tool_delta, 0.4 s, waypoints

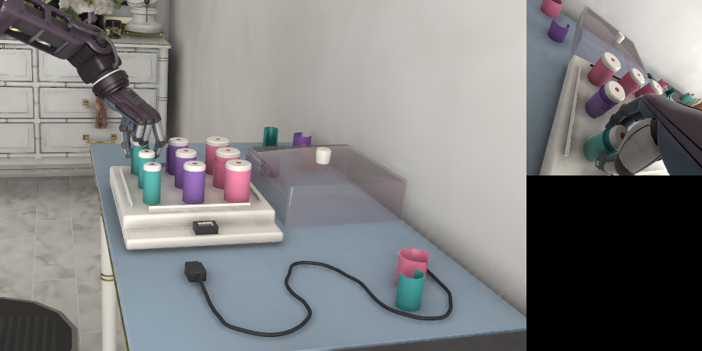R -192 340 1169, -1 100 -1, 97 0 -25, 28, tips 12 17 105, 20 58 105, 5 57 106, -9 36 47, -18 35 42. Base. Camera 418, 2 30 95, 100 -7 0

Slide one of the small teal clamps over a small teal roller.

R501500478500500500520t500492500i500510500m500513499r500499503l500499503 B500500500
